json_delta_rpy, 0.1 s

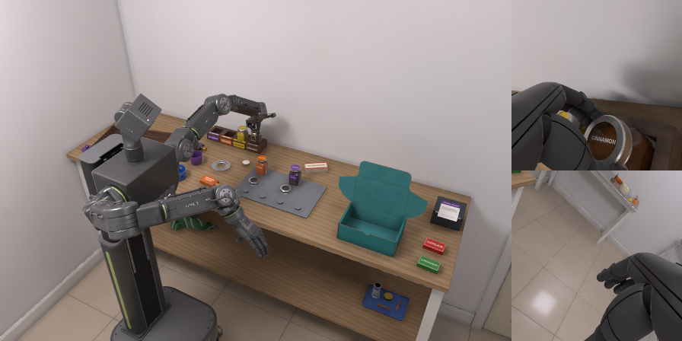R 575 -65 312, 0 0 -100, 100 0 0, 81, tips 13 -10 103, 18 89 104, 3 90 105, -11 90 102, -24 88 86. L 63 837 107, -1 0 -100, 79 -61 0, 49, tips 13 -8 105, 20 -70 106, 5 -69 105, -8 -34 55, -18 -33 50. Base. Camera 1110 -931 1348, -41 69 -59, 87 50 -2

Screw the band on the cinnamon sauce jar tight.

{"left": {"rotation": {"roll": 0.0, "pitch": 0.0, "yaw": -10.6}, "grip": 0.40, "thumb": {"thumb_x": 0.1, "thumb_y": -2.5, "thumb_z": -0.9}, "index": {"index_x": -0.3, "index_y": 1.5, "index_z": 0.0}, "middle": {"middle_x": -0.1, "middle_y": 1.6, "middle_z": -0.1}}}
